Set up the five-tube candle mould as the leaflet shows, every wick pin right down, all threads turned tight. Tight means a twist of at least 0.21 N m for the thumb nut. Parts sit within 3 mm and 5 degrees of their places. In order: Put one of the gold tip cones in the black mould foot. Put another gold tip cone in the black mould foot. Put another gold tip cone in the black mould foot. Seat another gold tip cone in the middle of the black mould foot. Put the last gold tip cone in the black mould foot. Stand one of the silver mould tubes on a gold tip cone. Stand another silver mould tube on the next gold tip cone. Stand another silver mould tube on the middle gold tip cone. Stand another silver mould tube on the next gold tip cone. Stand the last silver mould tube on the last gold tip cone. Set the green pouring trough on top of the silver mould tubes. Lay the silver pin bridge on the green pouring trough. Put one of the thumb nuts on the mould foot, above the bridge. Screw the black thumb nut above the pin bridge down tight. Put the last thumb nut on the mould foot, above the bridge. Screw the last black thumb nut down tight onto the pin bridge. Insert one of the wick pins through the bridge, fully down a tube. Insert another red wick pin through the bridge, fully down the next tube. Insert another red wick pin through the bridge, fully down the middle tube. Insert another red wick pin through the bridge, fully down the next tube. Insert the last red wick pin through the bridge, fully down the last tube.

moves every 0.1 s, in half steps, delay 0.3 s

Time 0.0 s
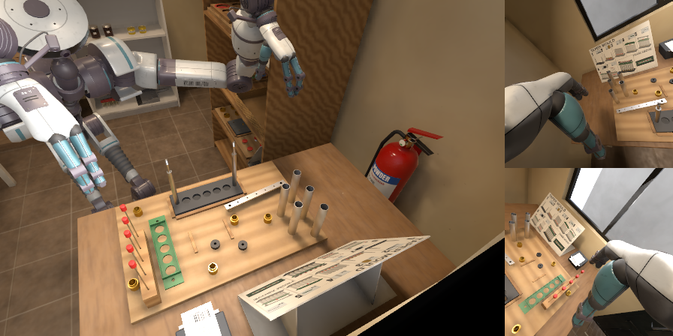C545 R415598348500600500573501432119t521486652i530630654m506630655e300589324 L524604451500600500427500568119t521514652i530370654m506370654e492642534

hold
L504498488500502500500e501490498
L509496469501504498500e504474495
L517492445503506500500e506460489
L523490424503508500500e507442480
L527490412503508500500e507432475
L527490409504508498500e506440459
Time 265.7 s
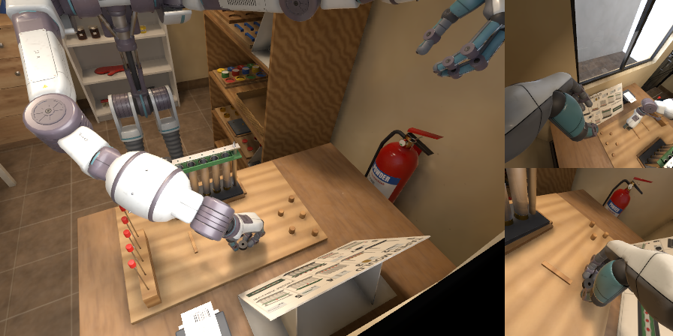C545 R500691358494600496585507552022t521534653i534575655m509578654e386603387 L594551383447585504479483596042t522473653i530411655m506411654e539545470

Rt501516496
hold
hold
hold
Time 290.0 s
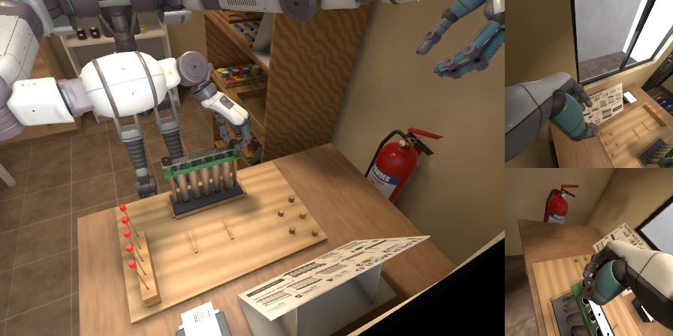C545 R490638419500600502588501453019t522538653i534578654m509578654e366583373 L594551383447585504479483596042t522473653i530411655m506411654e539545470

Rt501501500i501500500m500499500
R500498500499494502500t501500500i500501500m500501500
R500498500499478502500t501500500i500501500
R500498500499456502500t500500499i499501500m500501500
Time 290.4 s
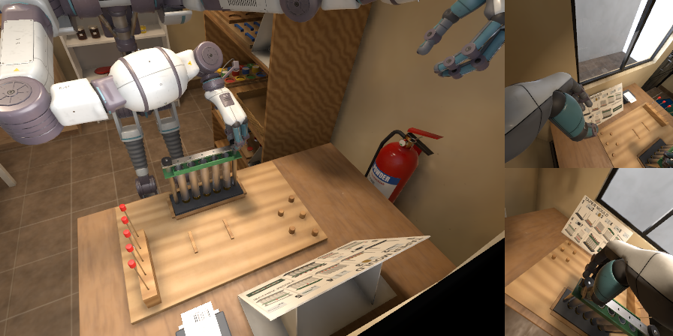C545 R490639419501600501552500414020t521537653i534577654m509578654e379588378 L594551383447585504479483596042t522473653i530411655m506411654e539546470

R500500500500422500500t500499500i500502500m500501500e429470471
R498500499500402500500t500496499i500505500m500505499
R497500498501402498500t500495500i500505500m500506499
R497502498503408500500t499495500m500504500e442464481
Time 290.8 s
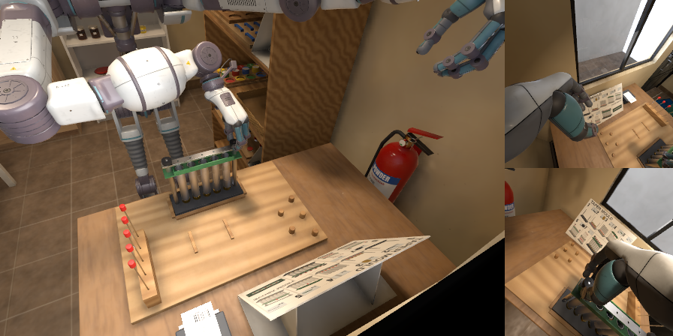C545 R490638419499600500564500423023t522536653i534579654m509579655e376587377 L594551383447585504479483596042t522473653i530411655m506411654e539546470

R498502499503418500500t499498500e463444482
R501498498503428500500i500501500
R500500500504432501500t500501500
R500500497504434501500
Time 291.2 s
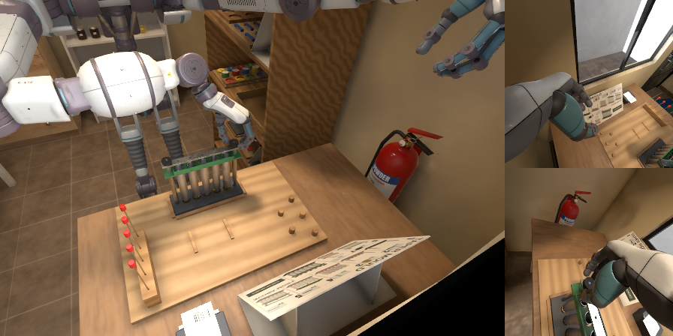C545 R490639419499600498598501482033t522531653i534584654m509585654e363579372 L594551383447585504479482596042t522473653i530411655m506411654e539546470

R500498497503434500500
R500500500503434500500
R499500502503436502500t500501500i500499500m500498500e526560515
R500502500503444502500t500504500i500495500m500495500
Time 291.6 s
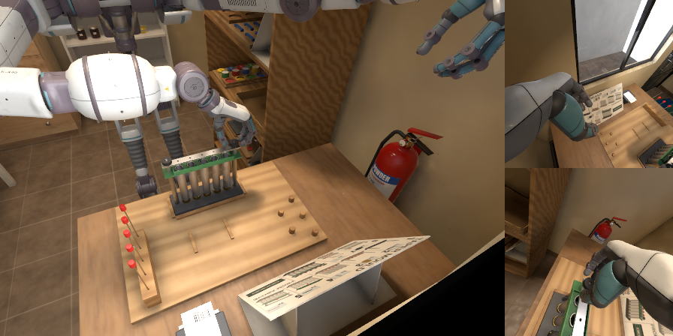C545 R490638419500600499594501533033t521531653i534585655m509585655e361571370 L594551383447585504479483596042t522473653i530411655m506411654e539546470

R502502501502458501500
R502500501502478501500t500504500i500495500m500495500
R499500502500498503500t500503500i500495500m500495500
R499500502499516502500t500503499i500499499m500499499
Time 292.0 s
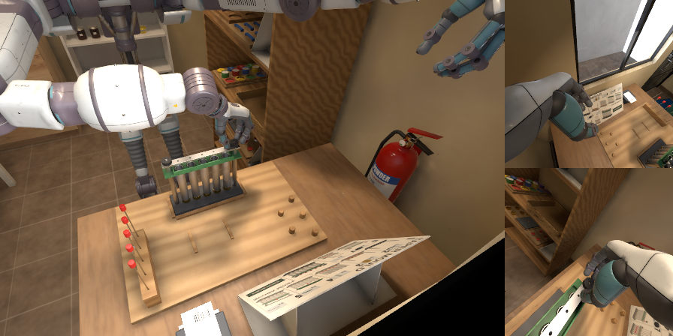C545 R490638419501600500570500571030t521532653i534583655m509583655e365580372 L594551383447585504479482596042t522473653i530411655m506411654e539546470

R500500500500528500500t501508498i499498499m500497498
R498500499500546500500t502514496i499496498m500495497
R500500500500560500500t502516495i499494498m500493497
R500498503500568497500t502514496e469490491
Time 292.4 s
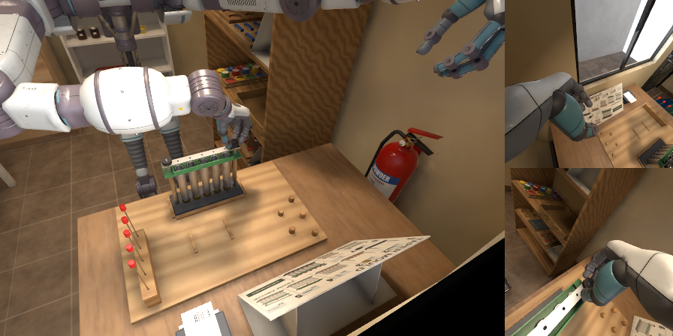C545 R490638419500600500567500574023t521535653i534577654m509579655e367580373 L594551383447585504479483596042t522473653i530411655m506411654e539545470

R499498502500570497500t502515496i499493498m500492497
R500498503500570497500
R500498503498568499500
R500498503500572497500
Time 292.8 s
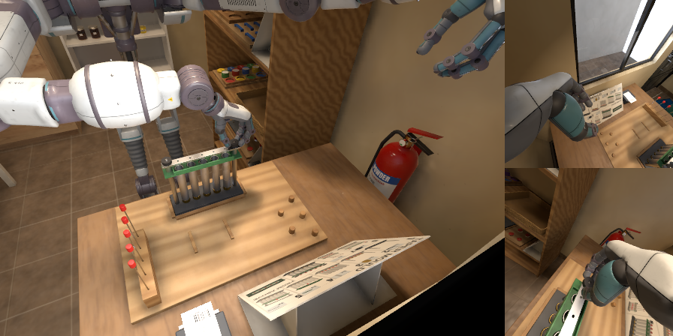C545 R490638419499600500591501542019t521538652i533577653m509578653e361577371 L594551383447585504479483596042t522473653i530411655m506411654e539545470

R502498501500580497500
R502496501498586499500e543530516
R502496501498596499500
R503496502498604499500e587530531
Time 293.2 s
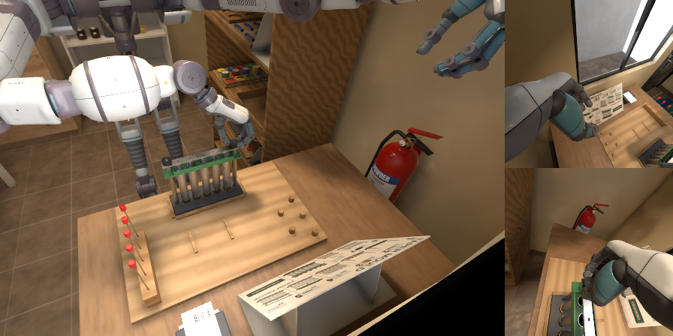C545 R490639419499600500600501492019t521538652i534577653m509578654e360580371 L594551383447585504479483596042t522473653i530411655m506411654e539546470

R502496501497588500500
R500496503496560502500
R500496503496530502500
hold
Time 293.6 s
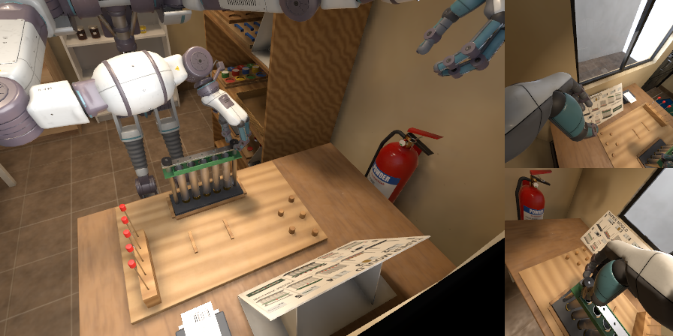C545 R490639419501600502572501431019t521538652i534577654m509578654e372588376 L594551383447585504479483596042t522473653i530411655m506411654e539545470

R500496500499502502500t504514496m499492497
hold
Rt503512497i499494498m500494498
Rt501505499i500498499m500498499
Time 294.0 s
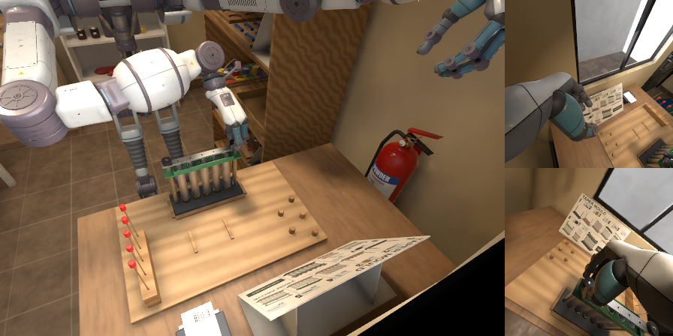C545 R490639419500600500550500414019t521538652i534577654m509578654e380591379 L594551383447585504479483596042t522473653i530411655m506411654e539546470

R500496500500496500500t499500500i500501500m501500500
R499496502500486500500t499500500m500501500
R499498502500474500500t499500500i500501500m500501500e475484486
R500500500500452500500t500499500i500501500
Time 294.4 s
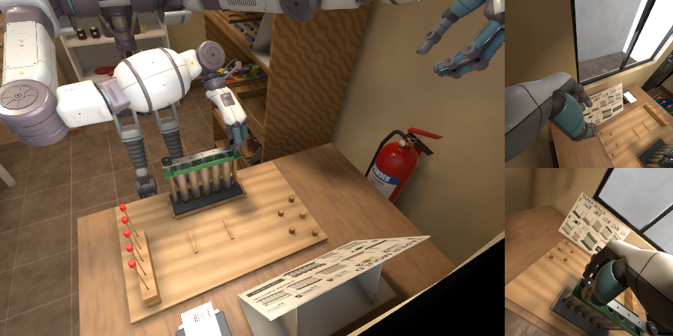C545 R490639419500600500550500414020t522537652i534577654m509578654e380591379 L594551383447585504479483596042t522473653i530411655m506411654e539546470

R500500500500432500500t500498500i500502500m500502500
R498500499500422500500t500497499i500503500m500503499e429472474
R497500498503420500500t500499500i500502501m501500500
R500500497503434500500t500499501i500497501m500495501
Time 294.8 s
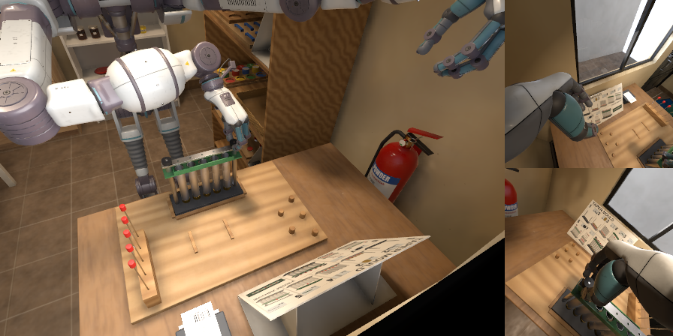C545 R490638419499600500567500425023t521536653i534579654m509580654e375588377 L594551383447585504479483596042t522473653i530411655m506411654e539545470

R500502497504452498500t500498501i500493501m500491501
R500500500504472498500t500502500i500495500m500496500e480490493
Rt502518495i499494497m500494496
R499502502500500500500t503531490i498489495m499489493
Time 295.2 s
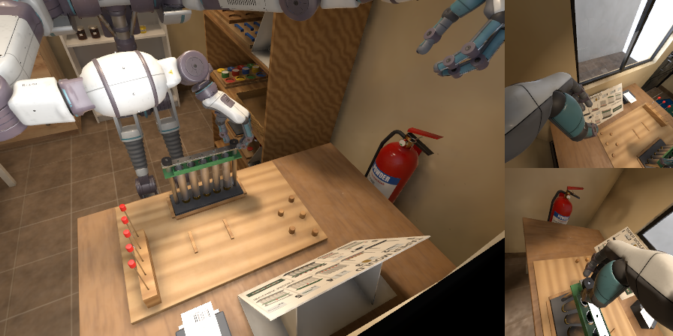C545 R490638419499600499595500470027t521533653i534581655m509581654e364582373 L594551383447585504479483596042t522473653i530411655m506411654e539545470

R499500502500504500500t504535487i497486494m499486492
R499498502501514498500t503532488
R502498501501526498500
R502498501500546500500t503524492i498489496m499489495
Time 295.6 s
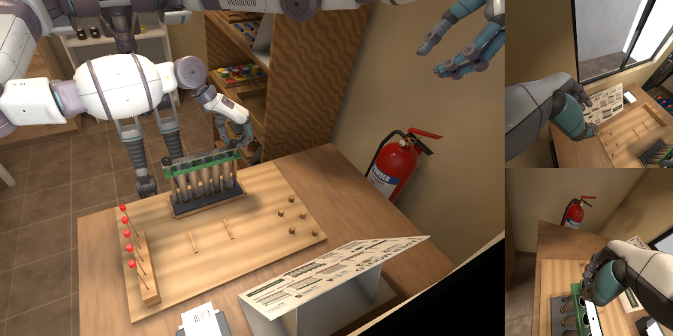C545 R490638419500600500598500482019t522537652i534576654m509577654e361581372 L594551383447585504479482596042t522473653i530411655m506411654e539546470

R502498501500566500500t504523492i498490496e548518516
R502498501500578500500t504527491i498488496m499487495
R502498501499582502500t505531489i498486495m500486494e573522526
R502498501497568500500t504532487i498485494m500485493
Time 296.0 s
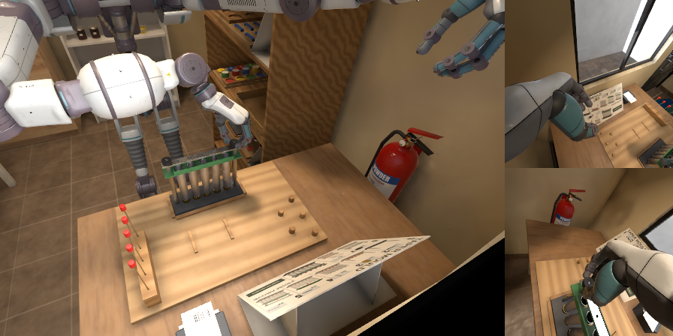C545 R490638419500600500593500463018t520539652i533576654m509577653e364584373 L594551383447585504479483596042t522473653i530411655m506411654e539546470

R502498501497550500500t505534487i497482494m500482493
R500498500497528500500
R500498500499512502500
R500498500
